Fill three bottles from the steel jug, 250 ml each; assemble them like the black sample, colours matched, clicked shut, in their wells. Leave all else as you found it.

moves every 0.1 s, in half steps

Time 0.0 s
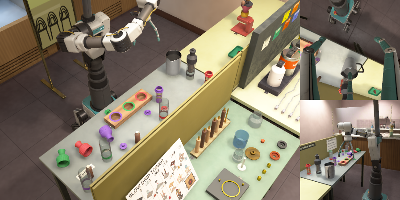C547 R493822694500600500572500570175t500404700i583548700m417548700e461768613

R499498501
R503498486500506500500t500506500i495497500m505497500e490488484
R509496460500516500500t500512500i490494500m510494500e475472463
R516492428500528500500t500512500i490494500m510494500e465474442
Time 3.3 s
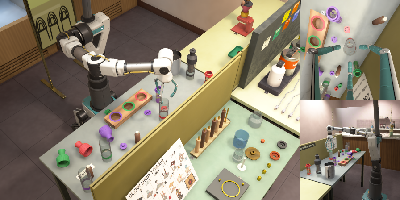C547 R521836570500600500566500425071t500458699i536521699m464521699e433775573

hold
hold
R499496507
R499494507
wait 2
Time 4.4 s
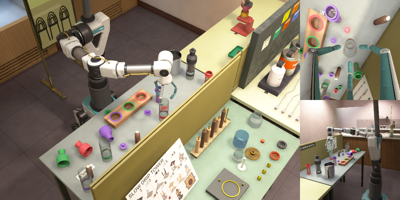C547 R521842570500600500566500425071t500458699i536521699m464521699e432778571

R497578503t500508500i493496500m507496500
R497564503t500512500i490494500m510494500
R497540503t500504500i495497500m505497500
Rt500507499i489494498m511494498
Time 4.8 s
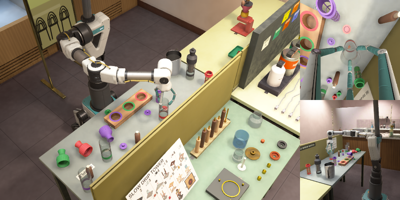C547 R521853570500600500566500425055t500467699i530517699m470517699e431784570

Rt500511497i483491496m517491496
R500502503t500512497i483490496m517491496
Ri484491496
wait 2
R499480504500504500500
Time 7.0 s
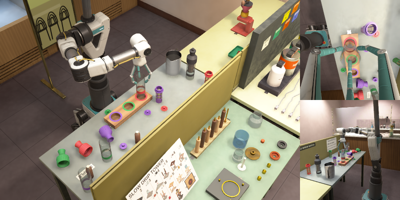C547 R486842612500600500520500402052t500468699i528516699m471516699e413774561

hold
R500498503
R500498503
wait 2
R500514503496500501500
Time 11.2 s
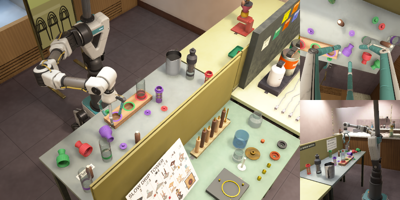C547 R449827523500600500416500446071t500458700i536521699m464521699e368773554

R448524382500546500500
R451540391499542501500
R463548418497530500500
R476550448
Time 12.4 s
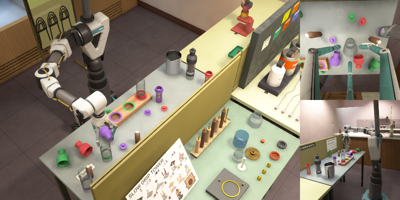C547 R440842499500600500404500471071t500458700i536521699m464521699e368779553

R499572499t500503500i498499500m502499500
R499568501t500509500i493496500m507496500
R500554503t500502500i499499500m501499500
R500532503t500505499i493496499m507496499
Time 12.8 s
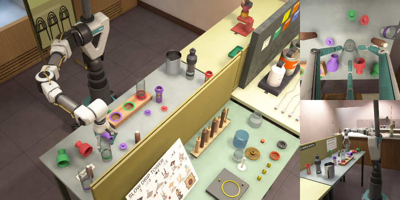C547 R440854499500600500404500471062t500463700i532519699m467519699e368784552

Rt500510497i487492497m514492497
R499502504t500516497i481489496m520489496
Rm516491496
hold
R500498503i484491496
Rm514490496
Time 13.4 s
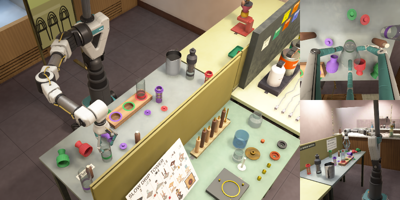C547 R440855499500600500404500471052t500467699i528516699m472517699e367785552

hold
R501484504500502500500
R503460508500506500500
R511434528500516500500
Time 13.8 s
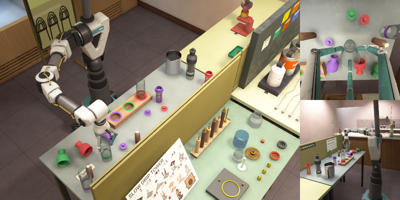C547 R440853499500600500404500473052t500467699i528516699m472516699e367784552

R522412557499528499500
R534410588500536500500e493462507
R538422609500540500500
R541442623500542500500
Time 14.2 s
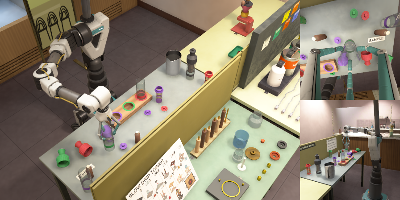C547 R444840510500600499400500491052t500467699i527516699m472516699e366778553

R541458632500542500500
R541472634500542500500
R538480637503542500500i486490496m515491496
R536488639503544500500
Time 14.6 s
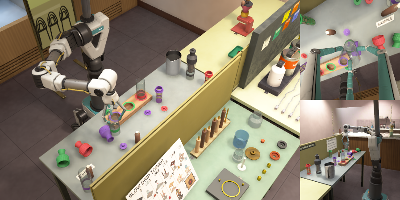C547 R451834533500600499401500516052t500467699i528516699m472516699e366776554

R535494640503544500500e517490500
R534498639501544501500e525488500
R534502639501542501500e531490500
R534506639500542500500e537490500
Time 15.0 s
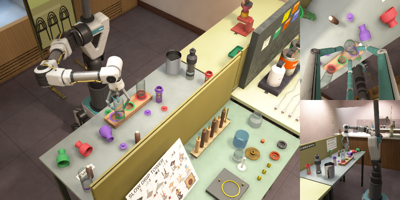C547 R457834556499600499408500540052t500467699i528516699m472516699e370774554

R535508637501542499500e544488502
R535512637501542499500
R535518634503542500500
R529526615503534500500
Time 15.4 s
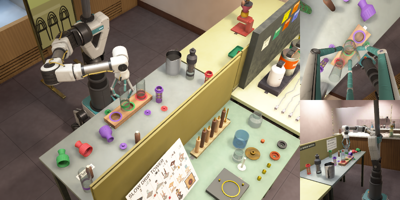C547 R463837579500600499421500561052t500467699i528516699m472516699e379771554

R522534582501522501500
R513530547
R506520523500504500500
R501508510
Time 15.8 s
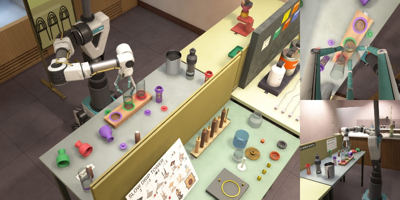C547 R467843590499600500427500569052t500467699i528516699m472516699e386772555

R500500506
R500498503501500499500
R500496503
hold
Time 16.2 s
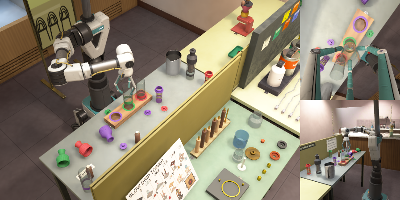C547 R467843590500600500428500569052t500467699i528516699m472516699e386773554

hold
R501512504
R500530503
R500544503
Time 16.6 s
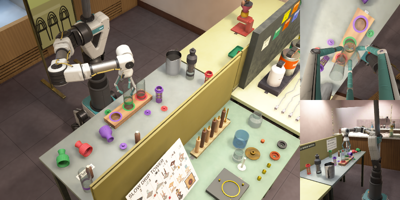C547 R467845590500600500427500569052t500467699i528516699m472516699e386774554

R501544501e499520496
R500530503e501512499
R500518503e499508499
Re496506499
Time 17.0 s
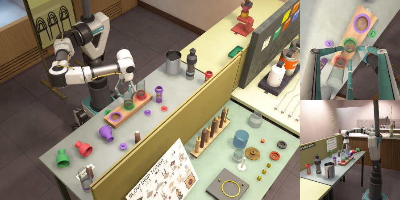C547 R467852590500600500428499569052t500467699i528516699m472516699e386776554

R500498503500500500500
hold
R500496503
hold
hold
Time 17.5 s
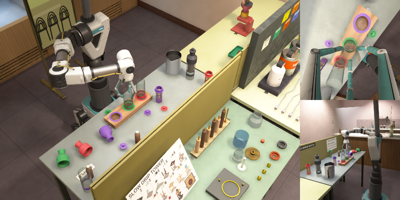C547 R467852590500600501428499569052t500467699i528516699m472516699e386776554

R500500503t500506499i492496498m507495498
Rt500499500i500500501m500500501
Ri501500500m499501500
R500494503t500498500i502500500m499501500
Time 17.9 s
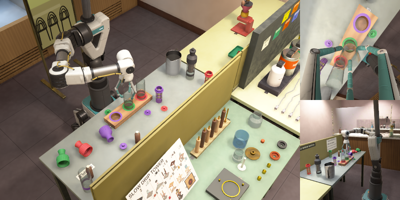C547 R467852590500600501428499569056t500465699i529517699m470517699e386777554

R500476503t500498500i502501499m499501499
R500454503t500497500i502501500m498501500
R500426503t500495500i505503500m495503500
R499412504i505503501
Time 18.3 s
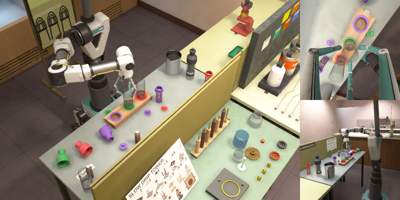C547 R467844590500600501428500569064t500461699i533519699m467520699e386774554

R500416503e496460507
R501432504t500499501m498501501
R501460504
R500480503m499500500
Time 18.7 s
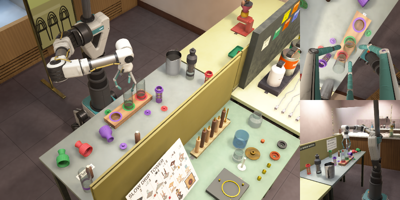C547 R467834590500600500428500569070t500459700i535520700m464521700e386768555

hold
hold
hold
hold
B503497502
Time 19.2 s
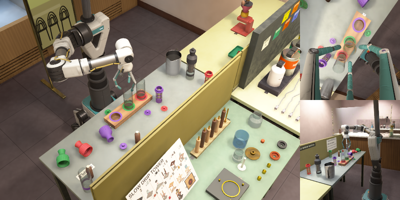C547 R467834590500600501428499569070t500459700i535520700m464521699e385768555

B512488507
B522478514
B528472518
B526473517
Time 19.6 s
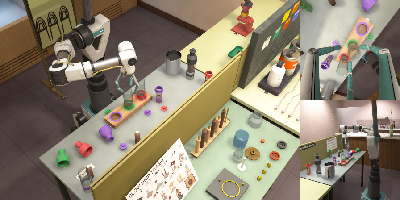C547 R471834582499600500425499566070t500459700i535520700m464521699e390768544

B518482511
hold
R506494517
hold
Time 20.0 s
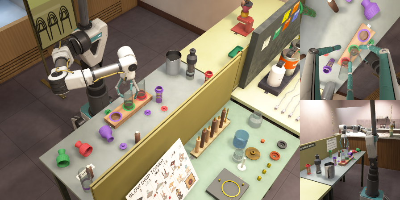C547 R471834576500600501424499565070t500459700i535520700m464521699e394768537

hold
hold
hold
hold
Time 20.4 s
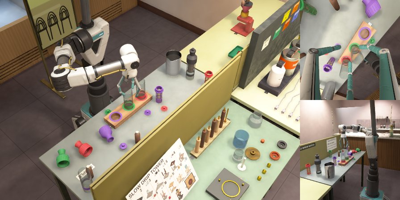C547 R473834577499600500424499565070t500459700i535520700m464521699e394768538

hold
hold
hold
hold
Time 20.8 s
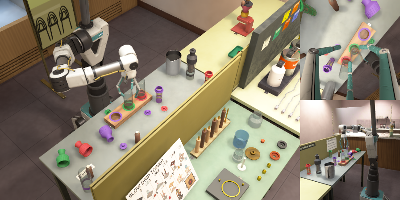C547 R472834577500600501424499565070t500459700i535520700m464521699e393768538

R487496479500510500500t500499500i501501500m499500500
R475492449500520500500
R459488416500532500500
R449486398500540500500
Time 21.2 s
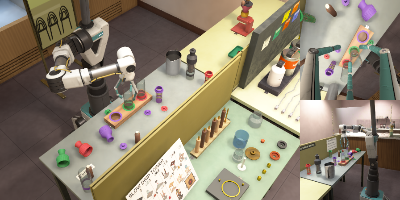C547 R469833570500600501430499572071t500458700i536521700m463521699e387769537

R445484385500546500500
R444482381499546501500
R445482382497546500500e425508501
R445482382497546500500e434504504
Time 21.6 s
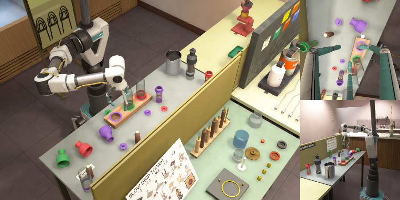C547 R459831549500600501452499588071t500458700i536521700m463521699e373771536

R447482384497546500500
R447482381499546501500
R447482381499546501500
R447484381499548501500
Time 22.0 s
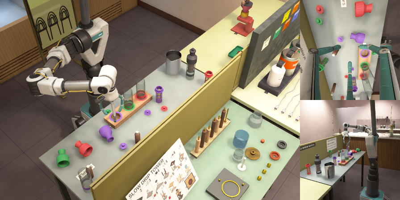C547 R450828528500600501478499598071t500458700i536521700m463521699e363772536

R447484381497548500500
R448484382497546500500
R449486381497546500500e489498503
R449488381499546501500
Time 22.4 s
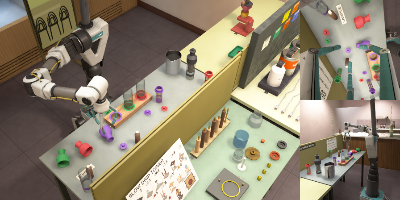C547 R441826507500600501506499600071t500458700i536521700m463521699e359773537

R449490381499546501500
R449492381497546500500
R448496380497546500500
R448500380497546500500
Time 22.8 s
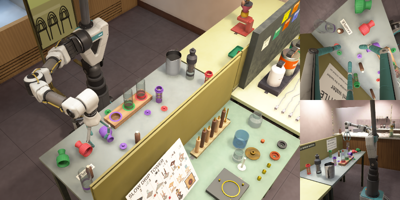C547 R432825486500600501533499594071t500458700i536521700m463521699e362773537

R449506381497546500500
R451516383497546500500
R452532390496546501500
R455546398497542503500
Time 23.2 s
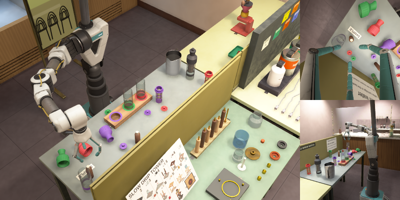C547 R424828465501600501557499582071t500458700i536521700m463521699e371773535

R466554426497528503500
R480554455497516500500
R490538482
R496520496
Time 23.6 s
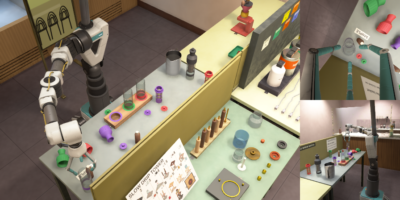C547 R419837454500600501568500574071t500458700i536521700m463521699e379777534

hold
hold
hold
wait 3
R499496507
